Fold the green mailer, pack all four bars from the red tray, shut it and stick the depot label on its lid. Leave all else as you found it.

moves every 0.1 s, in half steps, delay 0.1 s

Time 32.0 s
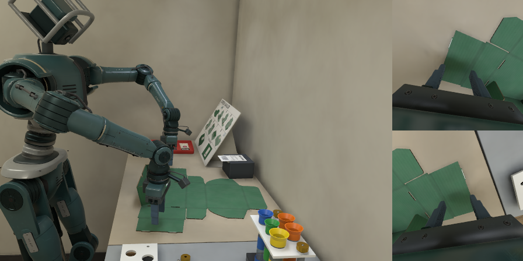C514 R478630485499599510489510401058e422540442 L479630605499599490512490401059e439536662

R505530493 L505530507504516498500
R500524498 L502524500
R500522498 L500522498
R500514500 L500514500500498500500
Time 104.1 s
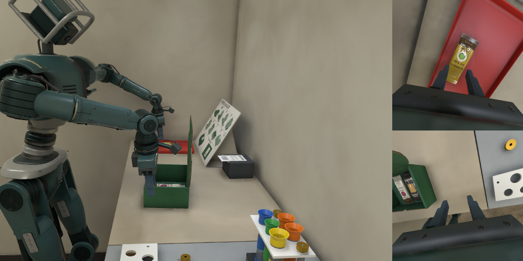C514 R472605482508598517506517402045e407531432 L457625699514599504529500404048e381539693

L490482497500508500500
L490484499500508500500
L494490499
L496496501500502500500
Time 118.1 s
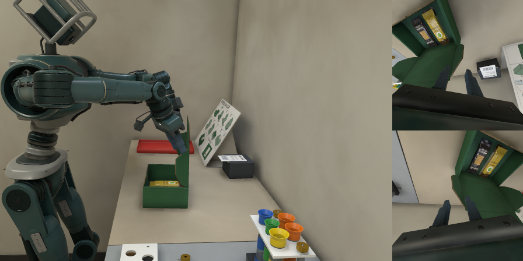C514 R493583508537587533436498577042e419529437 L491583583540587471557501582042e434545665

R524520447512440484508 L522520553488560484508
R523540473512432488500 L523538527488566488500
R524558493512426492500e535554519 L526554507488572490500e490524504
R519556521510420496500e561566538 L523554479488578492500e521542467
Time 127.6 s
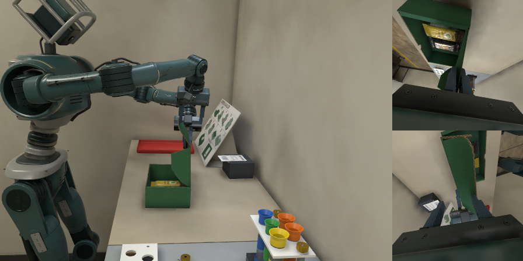C514 R496570549489594533401490495063e451525476 L498597563503576435600499503008e441557649

R484576500499502540500
R496568500497500538488
R502554500499500536500
R504544500499500532492
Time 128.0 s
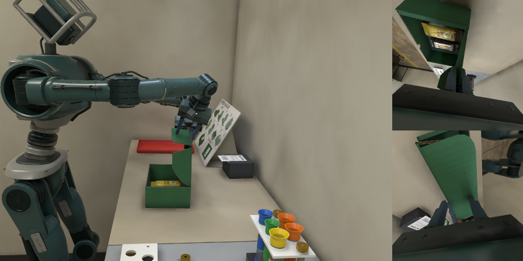C514 R493582549463587532407462496051e454534485 L499597563503576435600500504008e441557649

R504532500499500524500
R500528498499500518500
R500520498500500510500
hold
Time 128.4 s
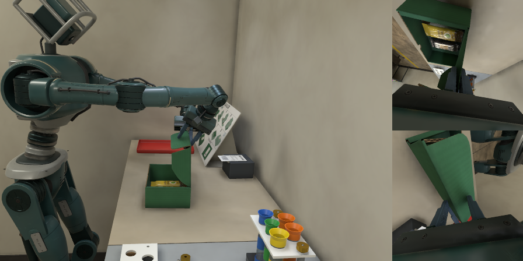C514 R494585549452582532413450496044e456538493 L498597563503576435600499504008e441558649

L504508500502498502500
hold
hold
R498512496500498496496 L502504510502496502510
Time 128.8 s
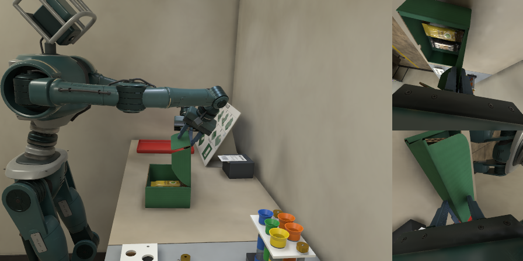C514 R494585549452581532413450496043e456538493 L498597563503576435600499504008e441558649

R496512496500494494500 L499502518502492502522
L497500528
R500510496500498498500 L493498532502498500519
R500508496500500496500 L493498542
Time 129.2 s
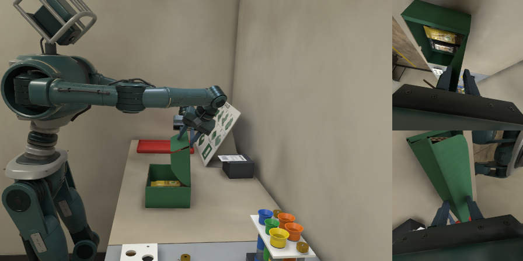C514 R493586549453583531412453494040e456537491 L497597567505577436600500507036e439557653

R496510496500500494500 L494496554500500500504
R486512494500498484500e491488454 L494488570
R474516495497498470500e482478427 L497482582500498500494
R464522493495498458500 L509486588502498498500
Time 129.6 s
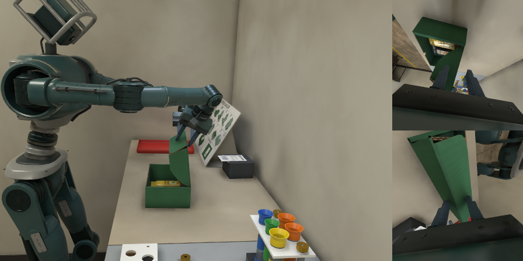C514 R490587549463588530407463494040e454535482 L496595582505577436600499507038e434556663

R458530493492498450500 L523494585504498496500
R454538493490498444500 L542512573517492483497
R452548491486498438500 L568538548539480461500
R454552493486498436500 L583556525552470444497
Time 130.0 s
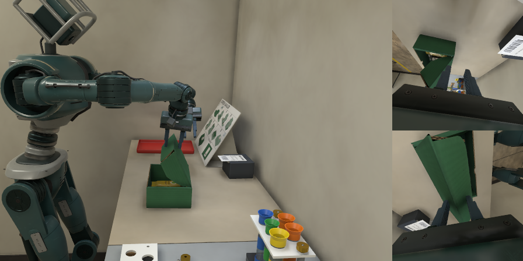C514 R480593548499597524400501494041e448529467 L504597597520583448598485513031e431554667

R460550495488500442500 L584556513554470440500e521484479
R468546497490502448500 L582550509552470440500e531494463
R474548497490504450500 L584550509554470438500e544488443
R476550499490504450500 L582548507554470438500e556488418
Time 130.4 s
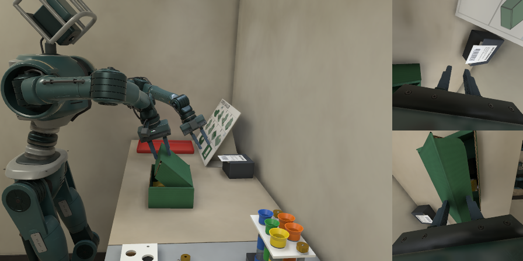C514 R472603547538591516408539494041e447529467 L521608600562578489578440517028e437552660

R482548499495504452500 L558526504537480457500e542490433
R486544500499502460509 L524508499515492480497
R484530500498502498500
R480518501497500542513
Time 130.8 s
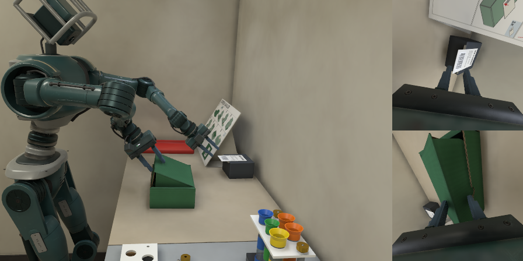C514 R468612547557581512419558494050e450537472 L528611601576564507563423512025e442550652

R480512499496500568500
R478512499496500572504
R480514503496500562500
R482520503495502548500
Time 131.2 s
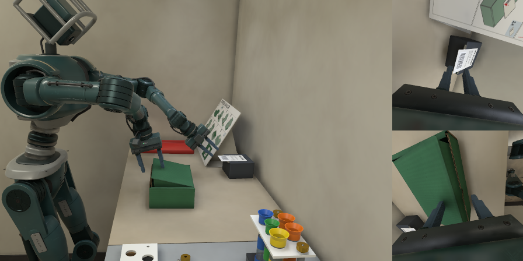C514 R465614546519598509402520493063e449533471 L528611600576564507563423512025e442550652

R488526500497502530500
R494526498498500516500
R498524498500500508500
R498520500
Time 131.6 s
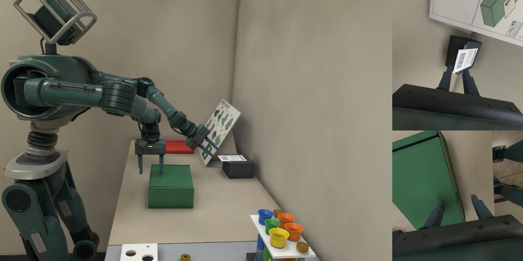C514 R463618547500600507400501493063e451536473 L528611600576564507563423512025e442550652

R498516500
R498516498
R498516498
hold
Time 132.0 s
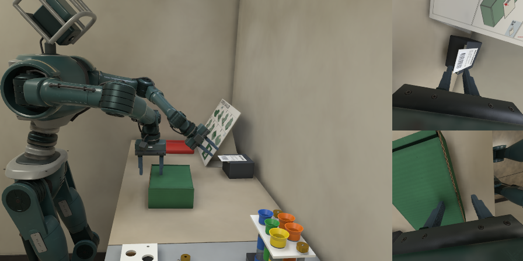C514 R463618547501600507400502493063e451536473 L528611600577564507563423512025e442550652

hold
hold
L504502500
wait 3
R512474488502498504495 L522520501
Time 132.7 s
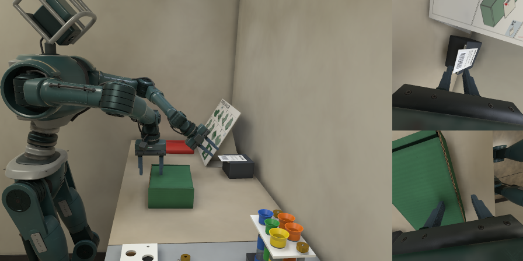C514 R463618547501600507400502493063e451536473 L528611600577564507563423512025e442551651

R529438475504498504483 L540536505
R557424456510500504500e475462453 L542540505
R574442438512500504483e468478443 L530528505500500500488
R586452429514498502500 L518510503
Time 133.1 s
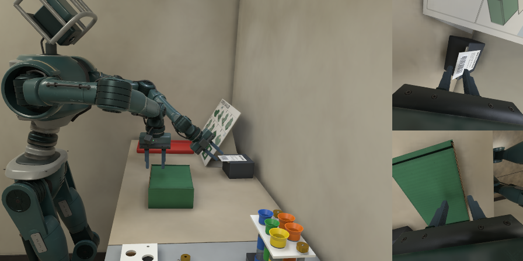C514 R469609542499599510400500493046e448532467 L535617601576564507563424512025e443554647

R588456427514498502483 L508498502500500500484
R586456429514498502500 L504490502
R580460436512498500500 L508490502
R553476458508498500500 L510498504
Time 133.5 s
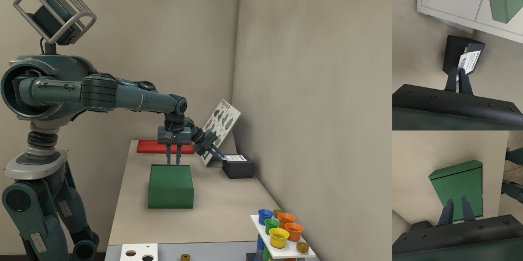C514 R487599527498598521400500492020e442531458 L536617601576564507563423511006e444554645

R522492483 L512498504
hold
L512502504500498498495
hold
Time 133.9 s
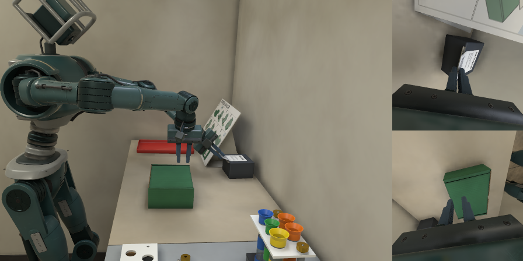C514 R494595522498597524400500491020e441532457 L537616601576565507564424511005e444553645

hold
hold
hold
hold
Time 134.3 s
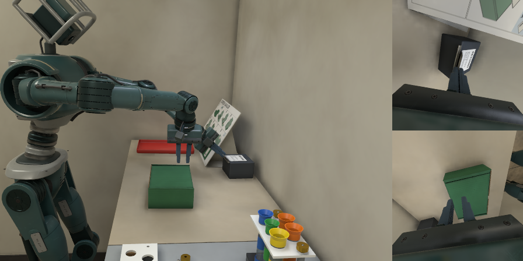C514 R494596522498597524400500491020e441532457 L538614602578562507561422511000e444553645

hold
hold
R506502502
hold
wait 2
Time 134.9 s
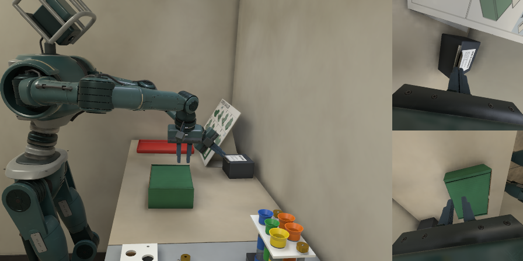C514 R494596522498597524400500491020e441532457 L538614602578562507561422511000e444553645

L506502502
L512486504
L520464505
L526442505
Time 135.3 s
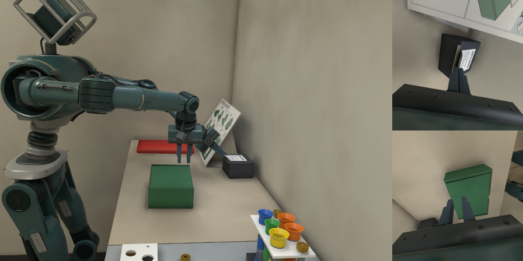C514 R494596522498597524400500491020e441532457 L539611602576564507563424511000e445551645

L528436507
L512436500500502500500
L474438487500504500500
L431446468500504500500e489462534
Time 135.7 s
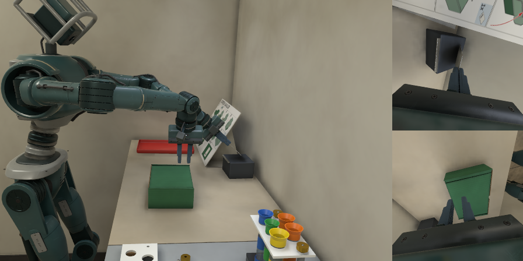C514 R494596522498597524400500491020e441532457 L542600602576564507563423511000e445546645

L401466455500506500500
L388482447500508500500
L386494439500508500500
L390494431500508500500
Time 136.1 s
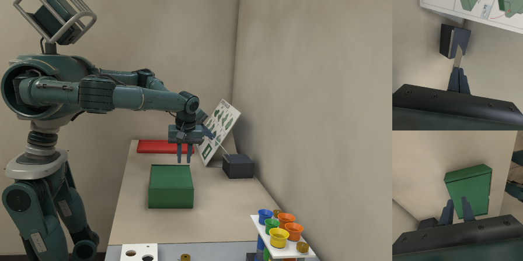C514 R494596522498597524400500491020e441532457 L519593591577564502563423508000e442541654

L395498419500506502500
L405500409500504502500e523498455
L419502398
L429502392502502500500
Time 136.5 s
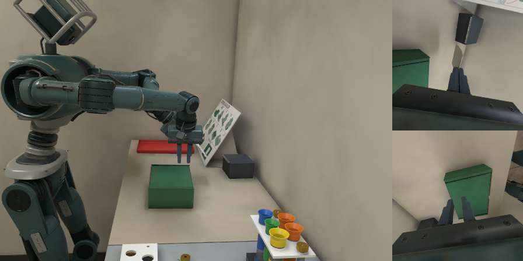C514 R494596522498597524400500491020e441532457 L500592572577564500564423506000e446541645

L437504388
L442504386
L447504388
L451504399
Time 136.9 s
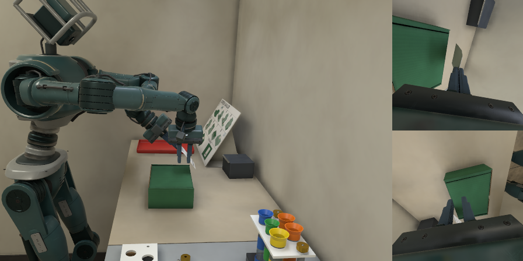C514 R494596522498597524400500491020e441532457 L489593551577564500564423505000e450543629

L468504433
L485502468
L496502494
hold
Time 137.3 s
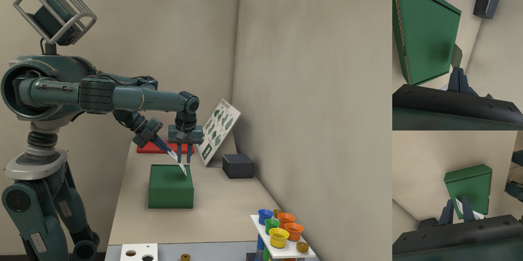C514 R494596522498597524400500491020e441532457 L483593540577564500564423505000e451546613

L500500500
hold
hold
hold
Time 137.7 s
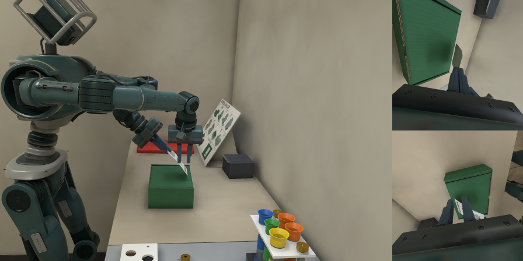C514 R494596522498597524400500491020e441532457 L483593539577564499564423505000e451546613

R498500500
L498500500
R498498498
hold
R500500500
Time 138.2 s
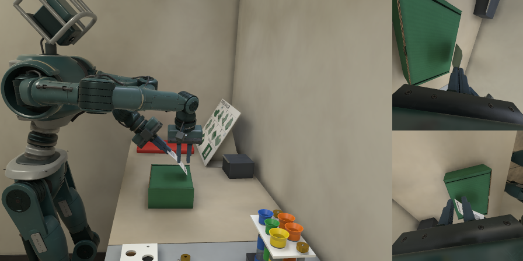C514 R494596522498597524400500491020e441532457 L483593540577564499564423505000e451546613

hold
L500508496
L500524490
L498534490
L494530494
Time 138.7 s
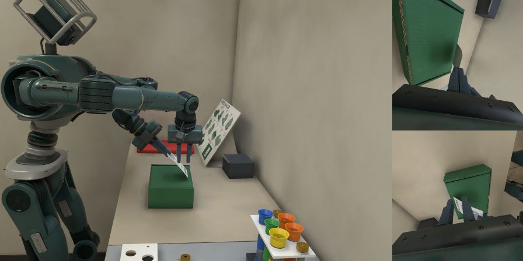C514 R494596522498597524400500491020e441532457 L482597538577564499564423505000e450548612

R504508516486500498500 L486526498e498508490
R515520544460500493500 L480526499e500492486
R514534568454500493500 L476532499e500492484
R502544574472500495500 L476538501
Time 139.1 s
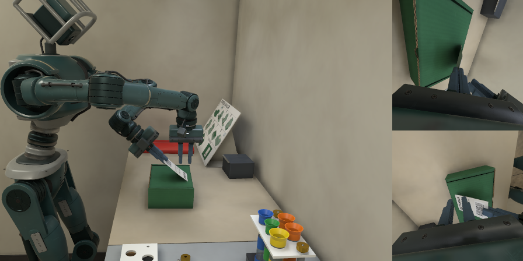C514 R496600530501600504400501491020e449529470 L479603538577564499564423505000e450548609

R488550562 L478542499
R483554547 L482542497
R483552531 L488536498500498500500
R486548514 L492532500
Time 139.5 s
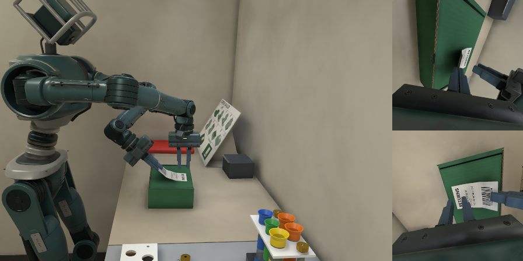C514 R493611540502600500400502491020e453534479 L475612537577564499564423506000e449552607

R490540502 L496520500
R494538498
R498528500
Re502502502
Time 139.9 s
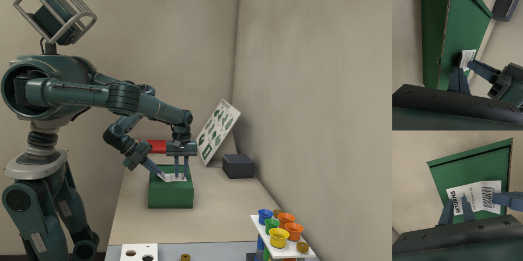C514 R492618540502600500400502491020e453537479 L475614537577564500564423506000e449554606

R500504500
hold
hold
L496498500500500502510
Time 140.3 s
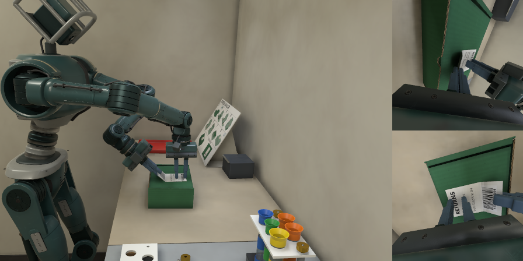C514 R491618540502600500400502491020e453537480 L475614537577564500563423506000e449554606

L490490498500500502516
L474476497e504480494
R502502498 L458464501500502504508e506460490
R498490498 L457470535500500514500e511458530
